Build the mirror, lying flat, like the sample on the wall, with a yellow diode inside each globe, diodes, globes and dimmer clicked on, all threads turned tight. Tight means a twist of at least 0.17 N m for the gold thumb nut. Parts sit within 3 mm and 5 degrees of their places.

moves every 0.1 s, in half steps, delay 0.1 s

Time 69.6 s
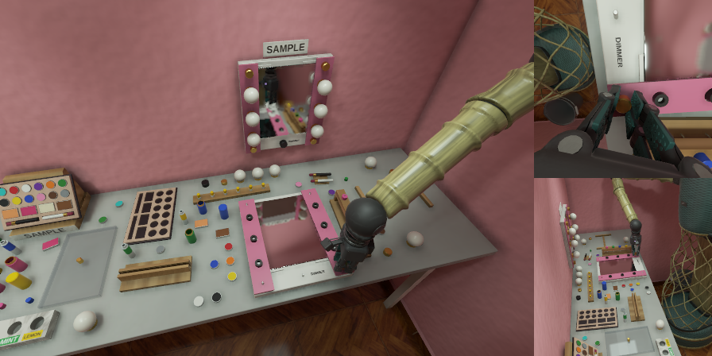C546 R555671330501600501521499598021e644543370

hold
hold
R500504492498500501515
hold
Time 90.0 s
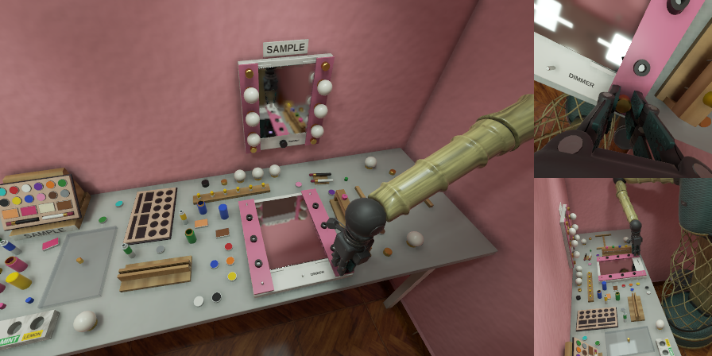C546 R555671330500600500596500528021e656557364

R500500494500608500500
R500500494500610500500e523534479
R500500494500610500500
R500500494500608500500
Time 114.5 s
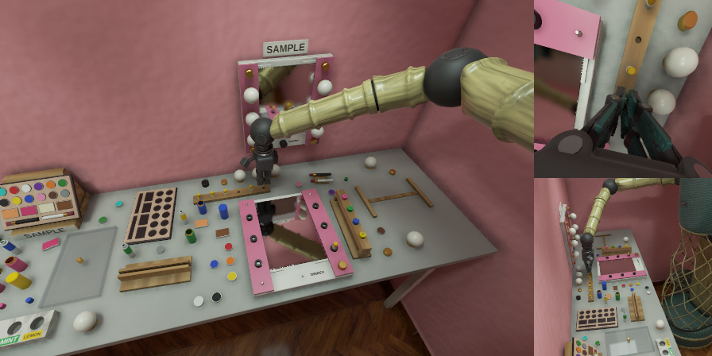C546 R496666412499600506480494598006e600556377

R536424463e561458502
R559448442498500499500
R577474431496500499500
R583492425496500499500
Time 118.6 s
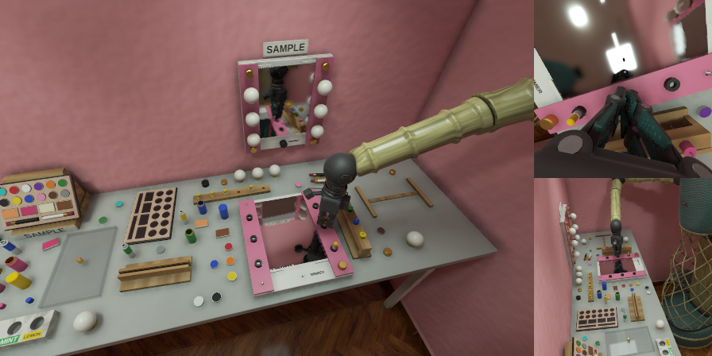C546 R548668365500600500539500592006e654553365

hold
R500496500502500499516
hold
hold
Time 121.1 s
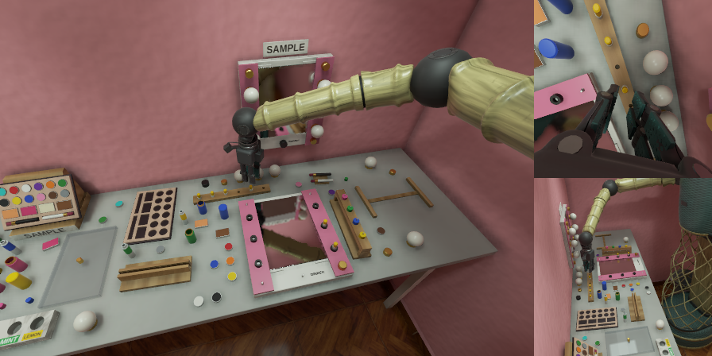C546 R484660409500600503539497592025e592556377

R497524503
R498516501
hold
R502502499
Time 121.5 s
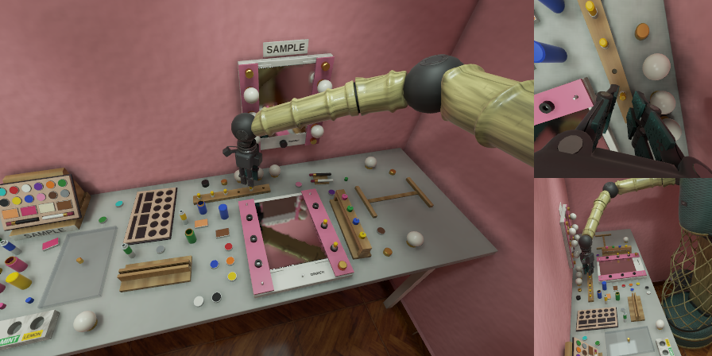C546 R483664410500600503539497592025e589559376

hold
hold
hold
R502518499
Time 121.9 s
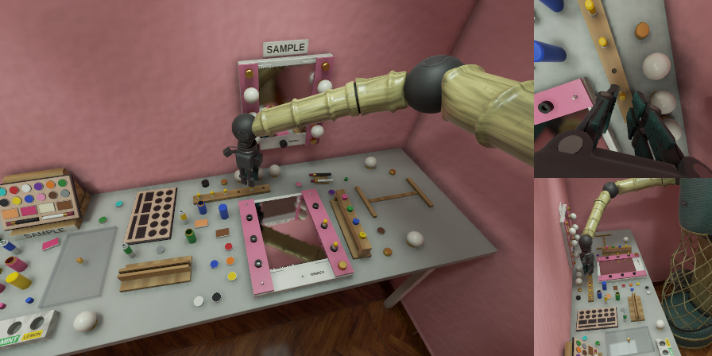C546 R483664410500600504539497592025e589559376

R504536499
R504540499
R502532501
R502526499
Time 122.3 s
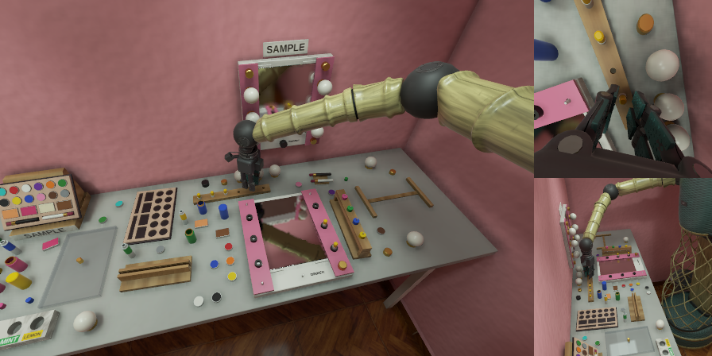C546 R484671410500600503539497592025e588562375

R502522499
R500512500
hold
hold
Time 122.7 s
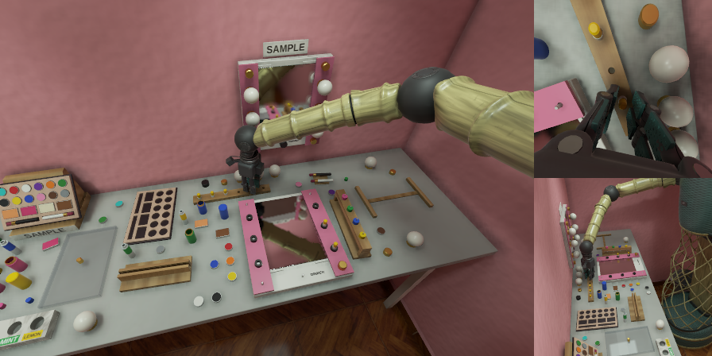C546 R484675410500600504539497592025e587565375

R499500498500500500481
hold
hold
hold
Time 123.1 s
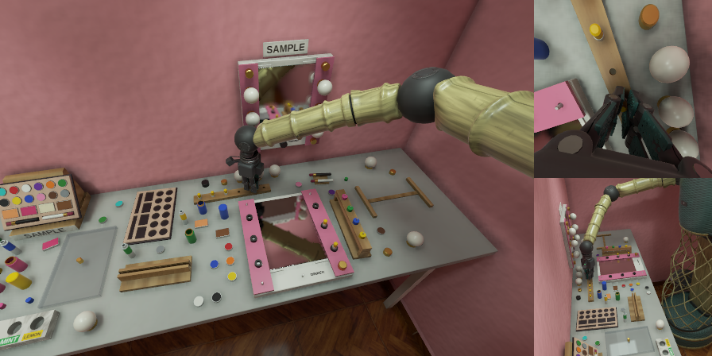C546 R484675410500600504539497592009e587565375

hold
R499498498500500500497
hold
hold
hold
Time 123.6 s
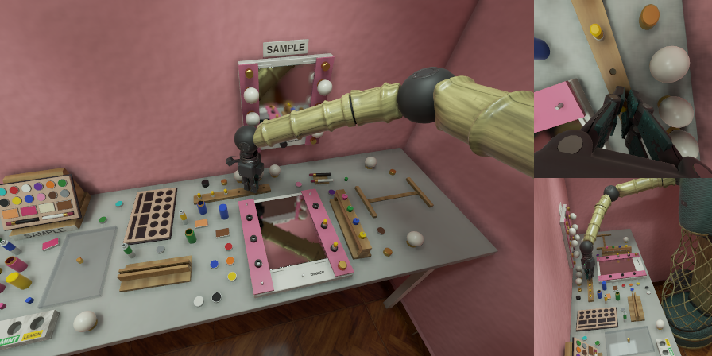C546 R484675410500600503539497592008e587565375

R500468500
R499434498
R499410498e525458510
R506406492e534454509
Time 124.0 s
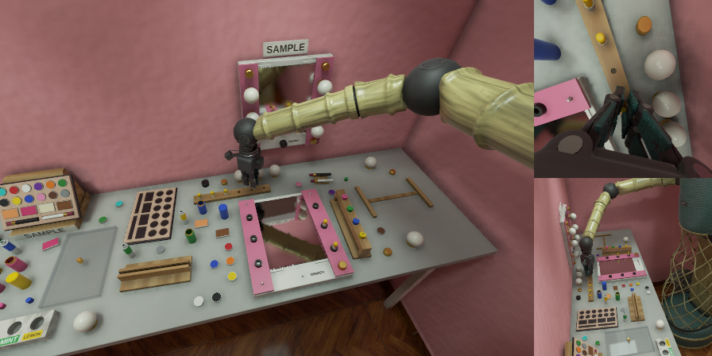C546 R484666410500600504539497592008e589560376

R523410487
R547422481498496501500
R575448469498492499500
R595476462498492499500
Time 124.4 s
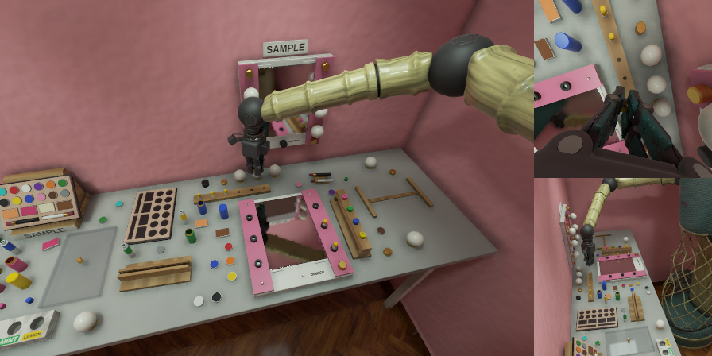C546 R491648406499600504537497593008e600550378

R605494459498492499500
R607502458496490499500e608494485
R607502458496490499500e607496481
R609502458498492499500e603494476
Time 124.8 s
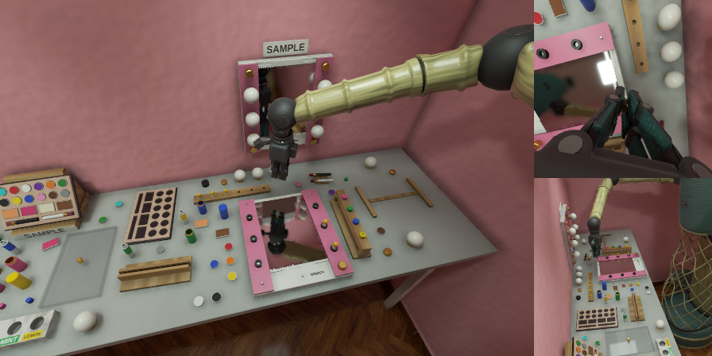C546 R513646398499600502530498595008e622546376

R608504456498492499500e598496473
R603506459496490499500e595494470
R582520467495492497500e572502474
R558530476498494499500
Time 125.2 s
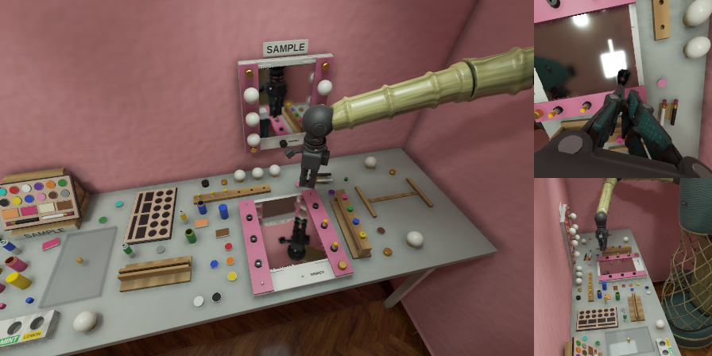C546 R536647389499600501524499597008e644544370

R533540485
R518542491
R509542495499500498500
R504542499
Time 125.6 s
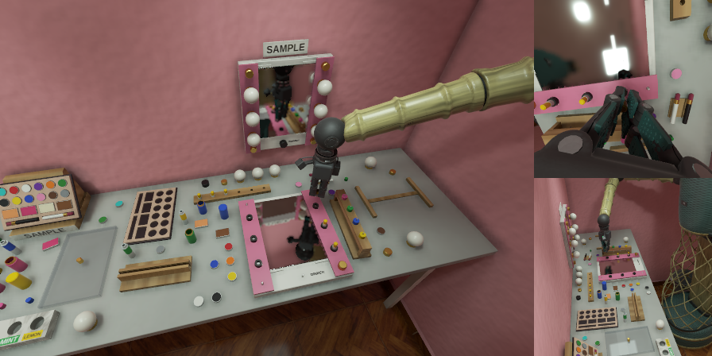C546 R542656386500600500522500597008e650547367

R499538498
R499532498
R500522500
R500512500
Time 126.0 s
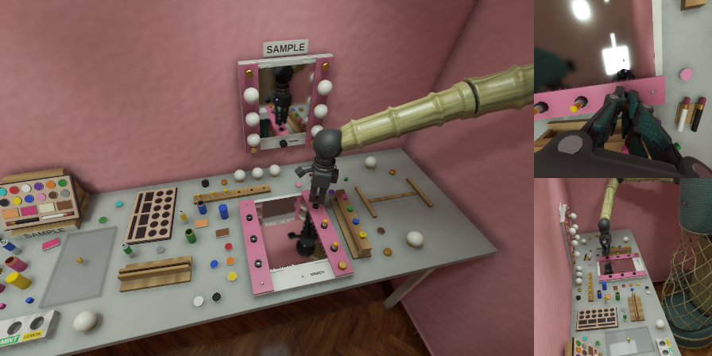C546 R543664386500600500522500597008e648550368

R499506498
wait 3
R500500500
hold
hold
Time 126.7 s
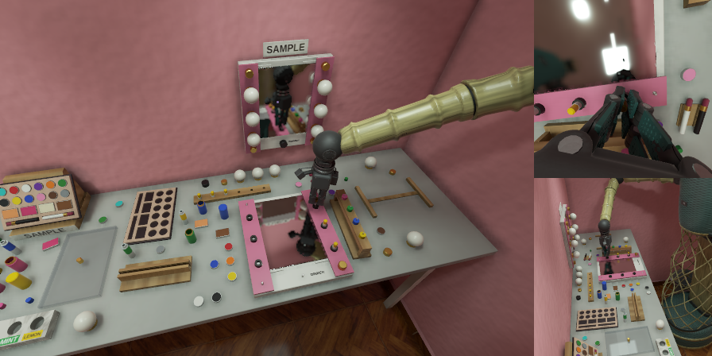C546 R543665386500600500522500598008e647551368

hold
R502500499
R504502501
R504506499
R502508499500498500500e502508499
R500508500500480500500e498506501
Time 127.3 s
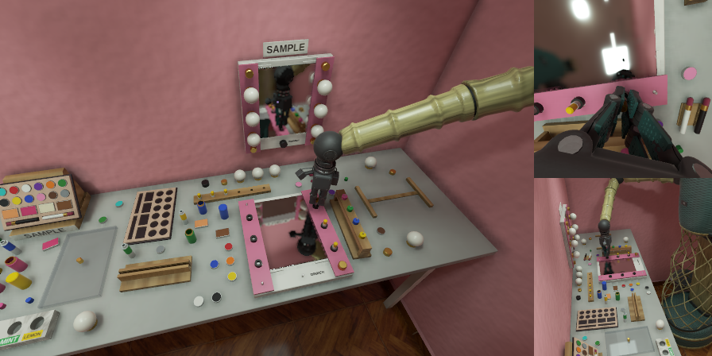C546 R544666386500600500522500598008e648551368

R498510501500460500500e496504501
R498512499500448500500e492502502
R499516498500442500500
R500520500500442500500
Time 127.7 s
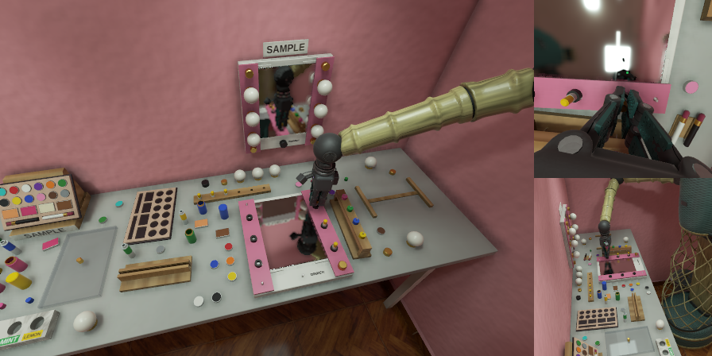C546 R543667386500600500497500600008e647552368

R500524500500450500500
R500526500500472500500
R500526500500490500500
hold
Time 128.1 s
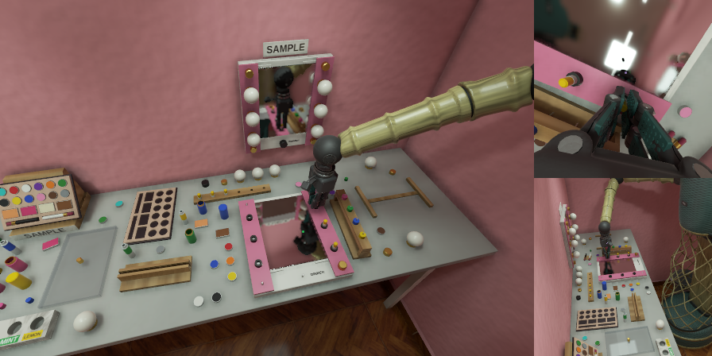C546 R543669386500600500464500593008e646551369

hold
R502510499
R502498499
R500496500
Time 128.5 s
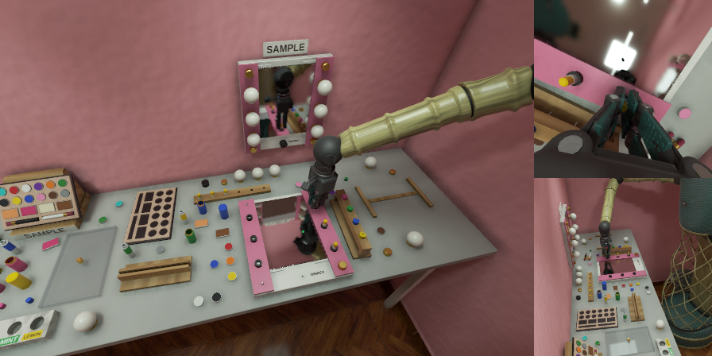C546 R543669386500600501463499593008e646551369

hold
R500494500
hold
R500494500500500500514
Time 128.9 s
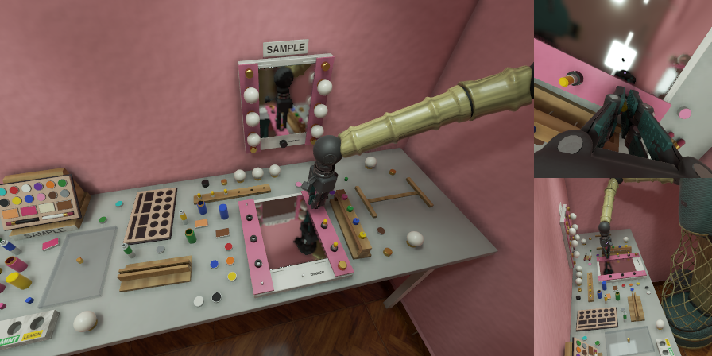C546 R543669386500600500463500593008e646550369

hold
hold
hold
hold
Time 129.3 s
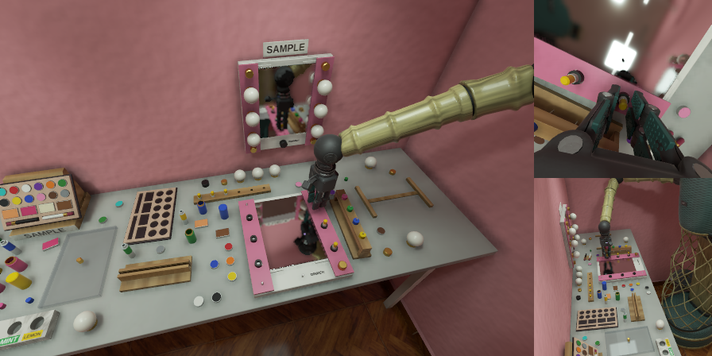C546 R544668386500600500463500593022e646550369

R500502500
hold
hold
hold
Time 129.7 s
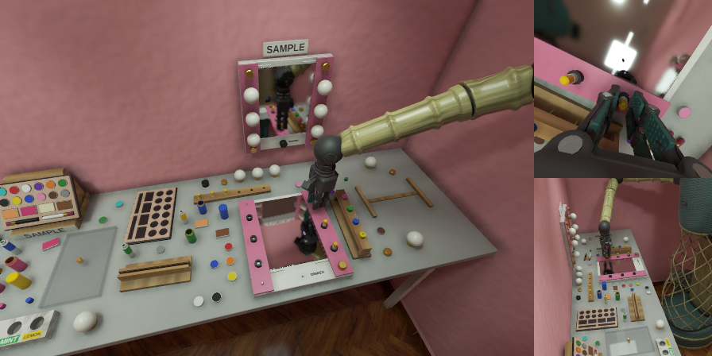C546 R544668386500600500463500593022e646550369

R502470501
R512442507500500500516e530478490
R539436521
R565452534500496500500
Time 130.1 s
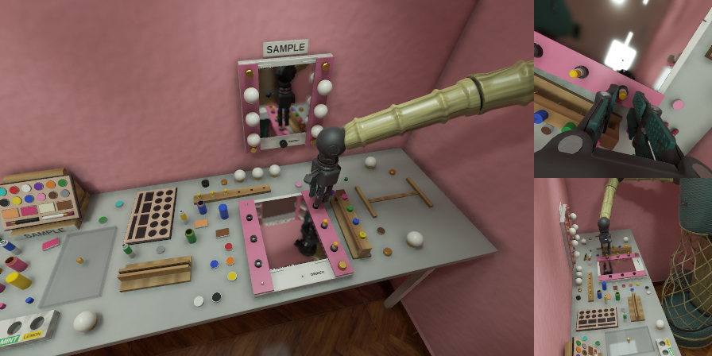C546 R546661387500600500463499593036e649547368

R579474545
R577492545499496498500
R550498530
R522500513500498500500
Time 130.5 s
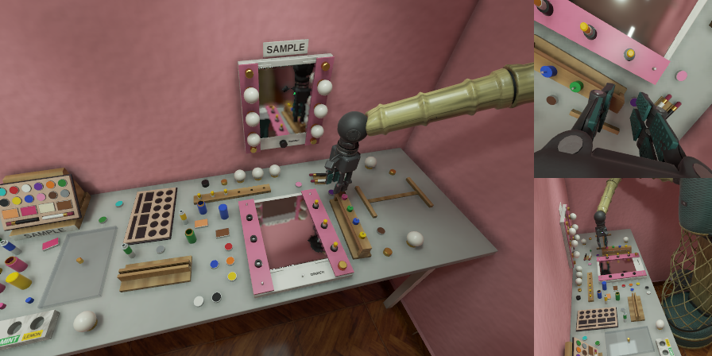C546 R562656397500600500460500592038e662543362

R507500502
hold
hold
hold
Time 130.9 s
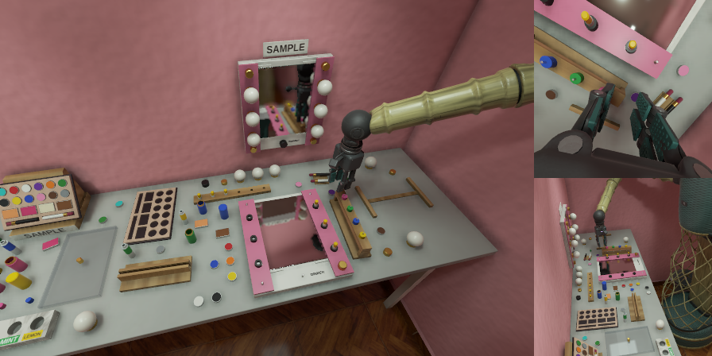C546 R563656397500600500460500592038e664542361

hold
hold
hold
Re488480508
Re479458514
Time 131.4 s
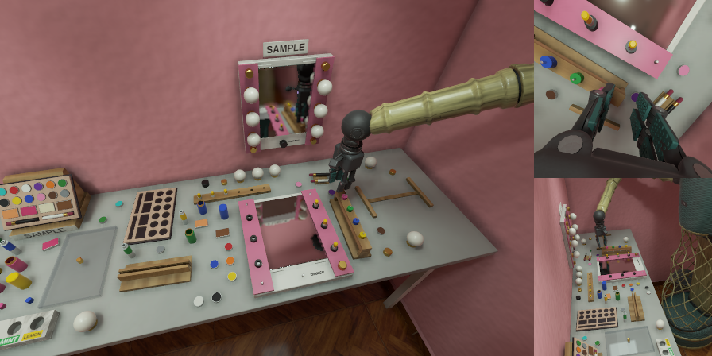C546 R564656397500600500460500592038e664542361

Re473450516
Re471452514
Re469450515
Re466450513
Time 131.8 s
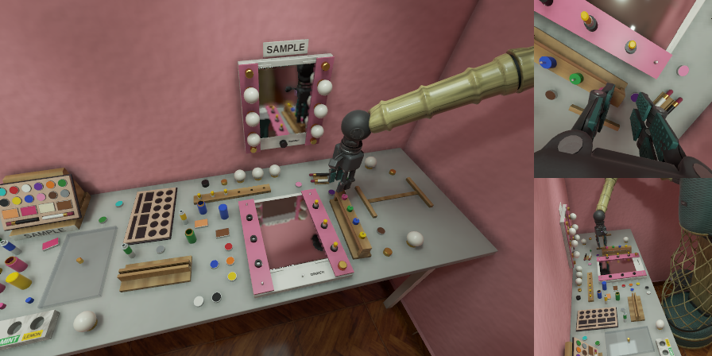C546 R563656397500600500460499592038e659533364

Re462448514
Re460450513
Re456450512
Re453448511
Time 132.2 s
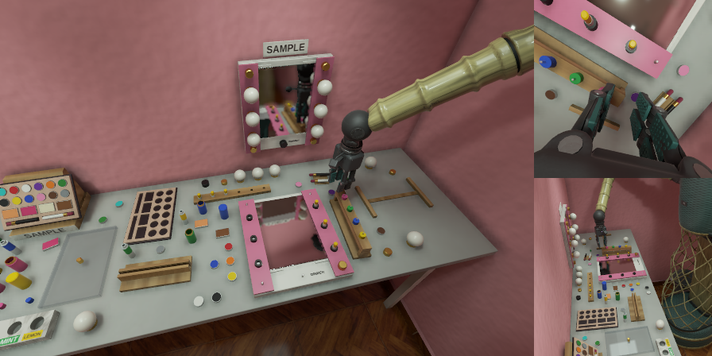C546 R563656397500600500460500592038e651522366

R500498500e449446510
Re444446509
Re442448508
Re439450506
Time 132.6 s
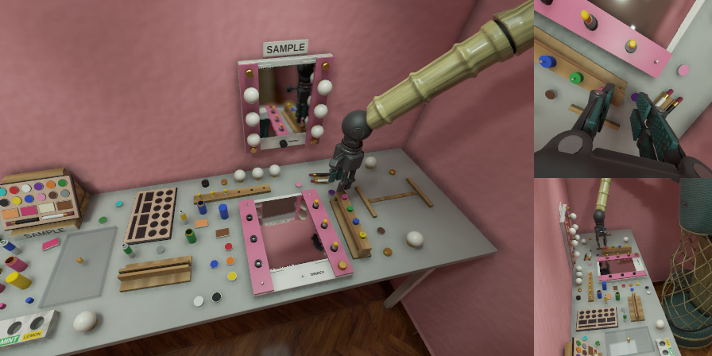C546 R563656398499600500460500592038e641510369

Re437452505
Re435454503
R500498500e432456502
Re432458500
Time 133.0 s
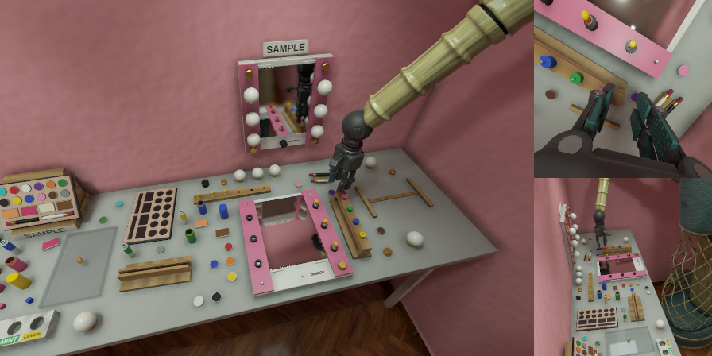C546 R563656397499600500460500592038e627500370

Re434464500
Re435472499
Re441474497
R500498500
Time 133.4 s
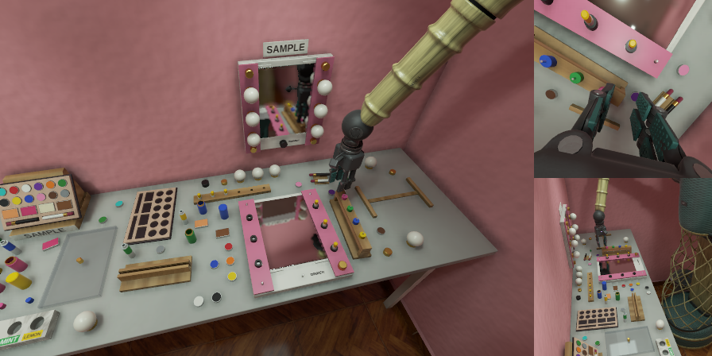C546 R563656397500600500460500592038e613492370

hold
hold
R527500515
R557500534e557510497
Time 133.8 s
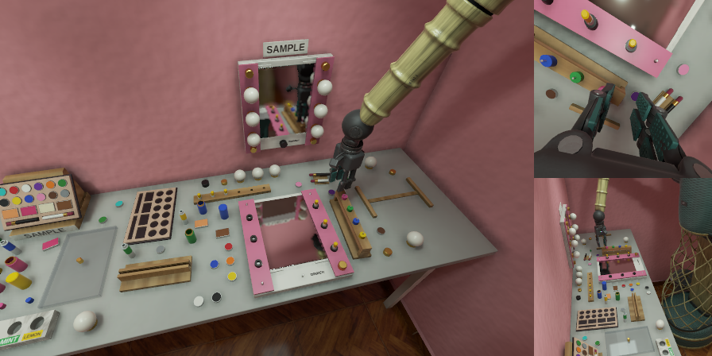C546 R564656398500600500460500592038e609490369

R583500546e581516494
R595500551
R598500556
R598500556
